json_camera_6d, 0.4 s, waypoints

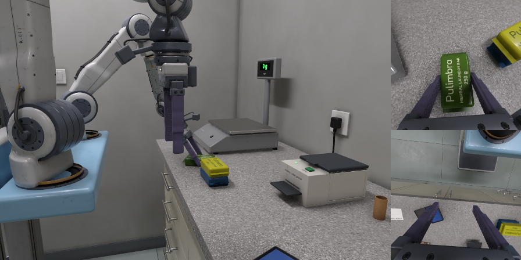R -40 19 508, 0 98 20, -25 -20 95, 80. L 19 116 1071, 53 84 8, -18 20 -96, 65. Camera 353, 0 -98 -20
{"right": {"position": [-0.040, 0.019, 0.508], "rotation": [-0.969, 0.053, -0.242, -0.247, -0.197, 0.949], "gripper": 0.080}, "left": {"position": [0.019, 0.116, 1.071], "rotation": [0.829, -0.496, -0.258, -0.181, 0.200, -0.963], "gripper": 0.065}}

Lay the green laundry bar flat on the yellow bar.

{"right": {"position": [-0.040, 0.019, 0.508], "rotation": [-0.969, 0.053, -0.241, -0.247, -0.197, 0.949], "gripper": 0.080}, "left": {"position": [0.018, 0.088, 1.061], "rotation": [0.824, -0.498, -0.270, -0.188, 0.209, -0.960], "gripper": 0.059}}
